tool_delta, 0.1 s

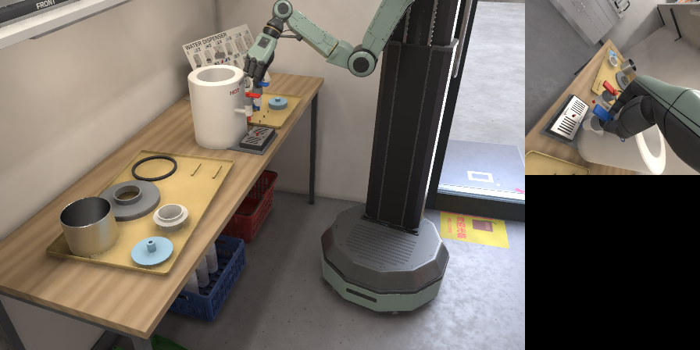R -42 642 1614, -25 96 11, -46 -2 -89, 2, tips 19 41 150, 21 71 151, 8 53 90, -13 48 80. Base. Camera 1683, -2 55 83, 100 4 0

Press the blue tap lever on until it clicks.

R502500506500500500498t505532488i506468486m500500500r500500500 B500500500
